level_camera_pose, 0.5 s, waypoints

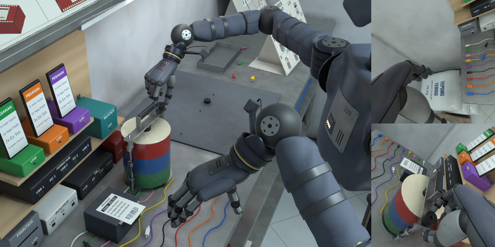R -63 744 1208, -6 99 -12, -60 -13 -79, 20, tips 15 22 124, 15 71 125, 6 43 70, -10 40 61, -22 41 55. L 49 598 598, 0 100 0, 100 0 9, 96, tips 15 12 123, 21 -106 124, 4 -106 125, -13 -107 122, -28 -104 102. Base. Camera 973, 1 56 83, 100 -2 0
R484686552494599488440487421020t500500500i500500500m500500500r500500500l500500500 L512649399500600500600500509096t500500500i500500500m500500500r500500500l500500500 B500500500

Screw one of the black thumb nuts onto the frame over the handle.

R484686552493599488533491406014t500504500i500497500m500500504r500500506l500498504 L512650399
